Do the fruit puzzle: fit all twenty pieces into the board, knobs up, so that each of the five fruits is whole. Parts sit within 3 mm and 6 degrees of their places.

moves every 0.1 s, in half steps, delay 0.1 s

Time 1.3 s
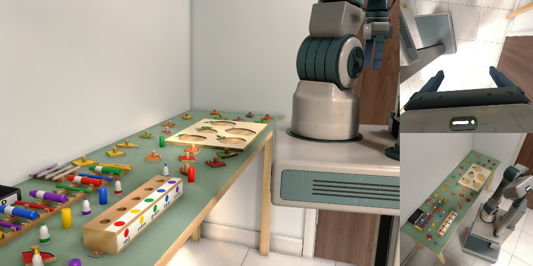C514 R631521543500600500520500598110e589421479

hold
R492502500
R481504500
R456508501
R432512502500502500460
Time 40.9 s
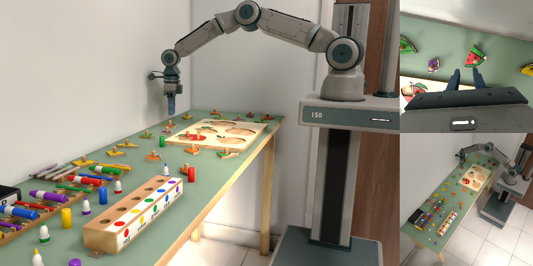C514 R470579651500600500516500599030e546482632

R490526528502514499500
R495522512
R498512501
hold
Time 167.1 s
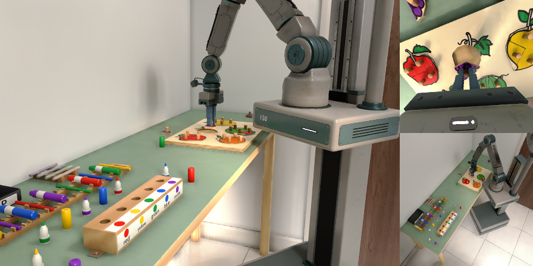C514 R512583619500600500557500582011e543442607

hold
R500500500500498500500
hold
hold
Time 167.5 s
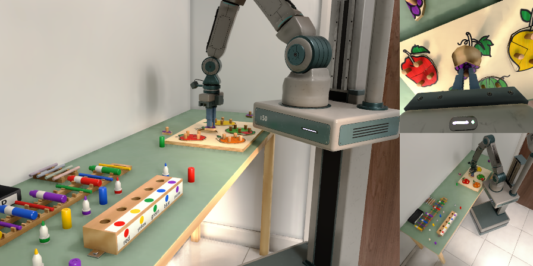C514 R512584619500600500557500582011e542444608

hold
R502504499
R501510498
R501512498
R499512498
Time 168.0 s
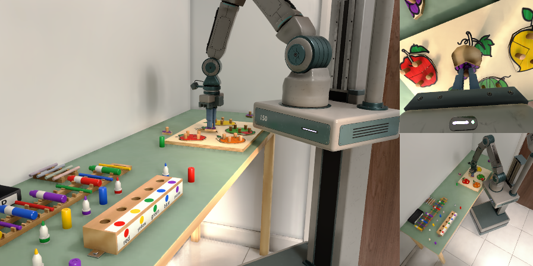C514 R512586618500600500556500583011e541444608

R500510500
R502510499
R505508496
R508508493
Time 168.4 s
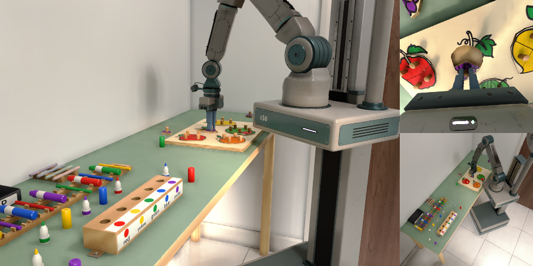C514 R512587618500600500557500583011e540446608

hold
hold
hold
R502502499500500500519
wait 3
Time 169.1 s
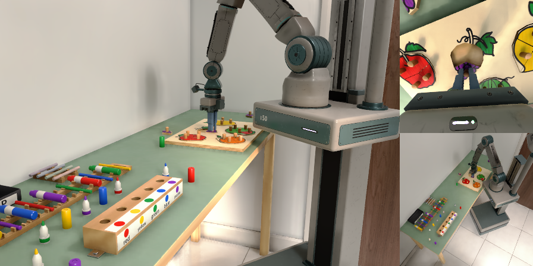C514 R513588618500600500556500583011e539446608

hold
hold
hold
hold
R500488500e516492504
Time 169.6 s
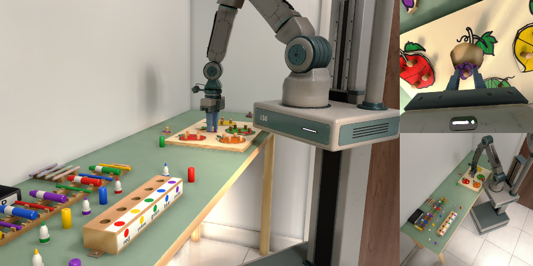C514 R513588618500600500556500583030e539446608

R502472506
R511456524500510500500
R525450547500522500500
R543460579500538500500
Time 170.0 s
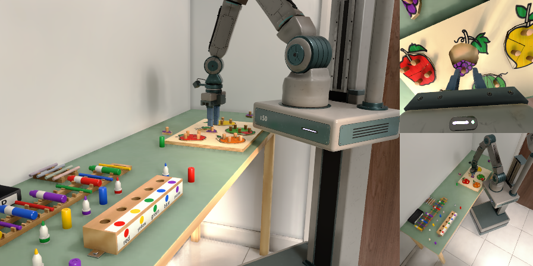C514 R515581622500600500562500578030e548441609

R556474602500550500500
R563490617500556500500
R564496620500558500500
R566500620500560500500
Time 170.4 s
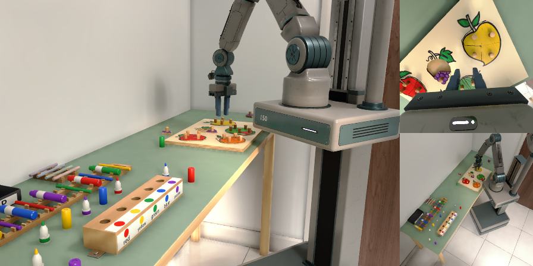C514 R526577641500600500584500555030e557441614

R566500620500560500500
R566500620500560500500e543530543
R566500620500560500500e541534544
R566500620500560500500e534538542
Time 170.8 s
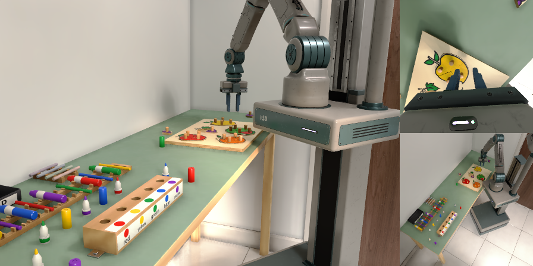C514 R539577666500600499599500515030e566446623

R564500620502558499500e526542542
R564500619502558499500
R563500617500558500500
R558502606500552500500
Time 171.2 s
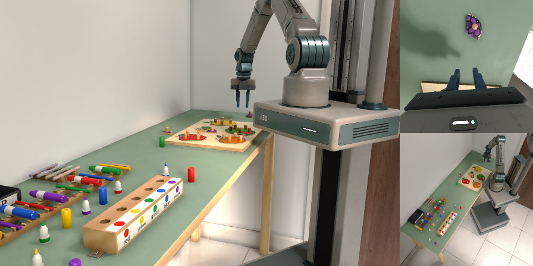C514 R553577693500600499595500469030e573457634

R549506592502544499500
R538516570502534499500
R528524550502524499500
R517526528
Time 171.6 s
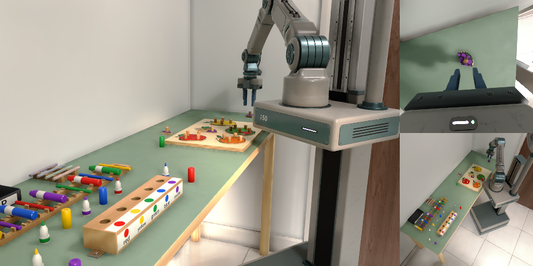C514 R561580708500600499585500447030e574465639

R505522511500504500500
R501512502
hold
hold
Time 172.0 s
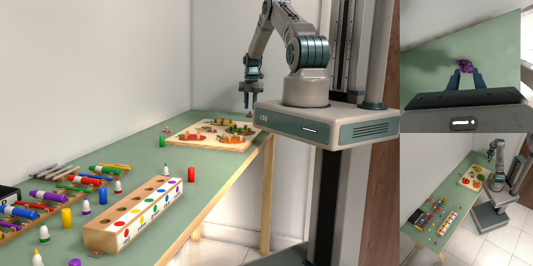C514 R562583710500600499583500444030e575471642

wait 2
R500508500
R501516498
R501524498
R499526498
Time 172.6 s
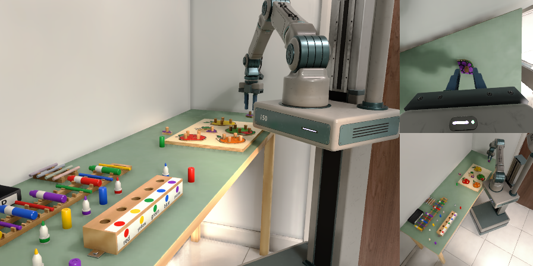C514 R563585710500600499583500444030e574472642

R500524500
R500518500
R500508500
hold
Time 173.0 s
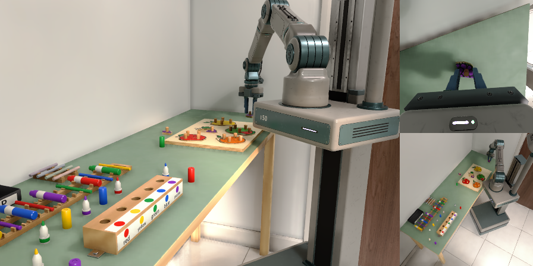C514 R563590710500600500583500444030e574475643

hold
R500500500500500500470
hold
hold
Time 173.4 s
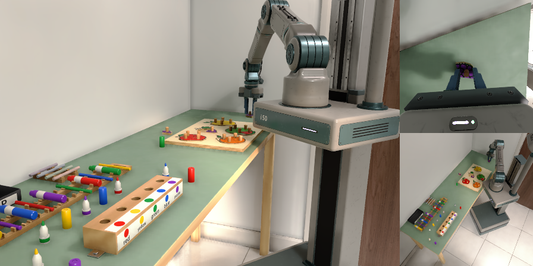C514 R562590710500600500583500444011e574475644

hold
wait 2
R499488498
R499474496
R491450484500494500500e506458479
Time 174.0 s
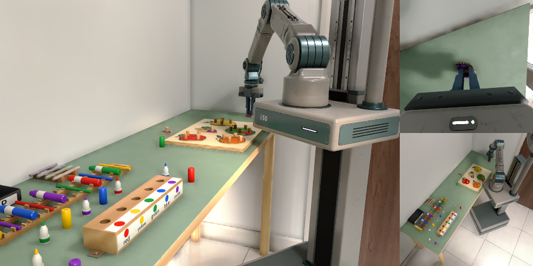C514 R562588710500600500583500444011e574474643

R477436467500486500500
R458436438500472500500
R439450412500460500500
R428470395500450500500
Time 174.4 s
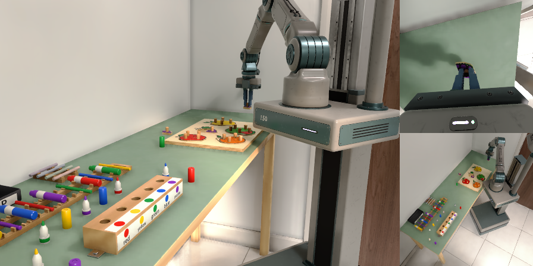C514 R555576698500600500591500459011e573459635

R424484389500448500500
R424494387500448500500e476452457
R422498388498448501500e476460461
R424500387498446501500e470466463
